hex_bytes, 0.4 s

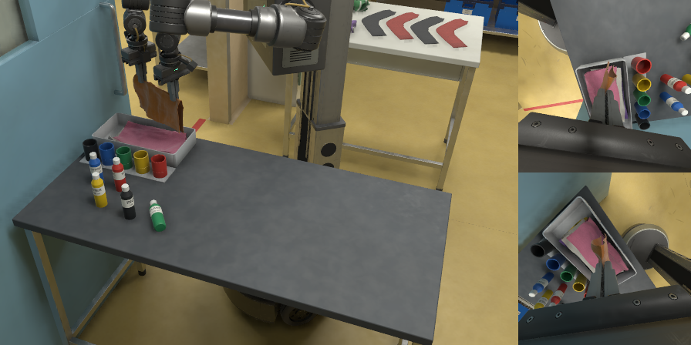R -392 901 1712, 0 100 0, 70 0 72, 2. L -268 902 1591, 0 100 0, -69 0 -72, 2. Base. Camera 1142, 1 61 80, 100 -1 0

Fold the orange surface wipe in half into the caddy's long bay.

93067C83E80C807504F6569477E83880480451CF76800800800
